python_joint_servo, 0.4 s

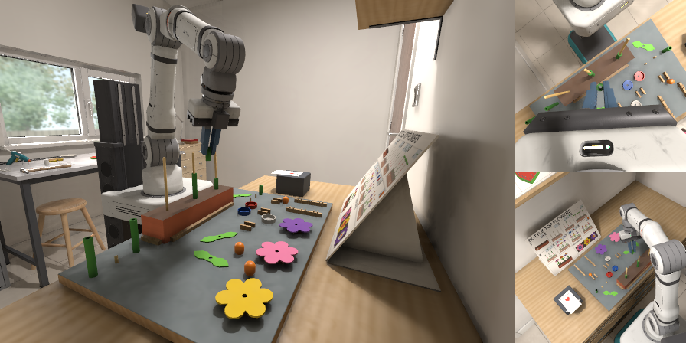R joints 28 13 104 2 88 3, 397 -173 210, -36 22 -91, 52 85 1, 11. Torso joints 397. Camera 748 -665 281, -39 90 -21, 91 40 2
arm.servo_j([0.490, 0.225, 1.822, 0.029, 1.528, 0.046])
arm.gripper.move(0.011)
torso.move(0.397)

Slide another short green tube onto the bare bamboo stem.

arm.servo_j([0.660, 0.287, 1.656, -0.050, 1.630, -0.110])
arm.gripper.move(0.007)
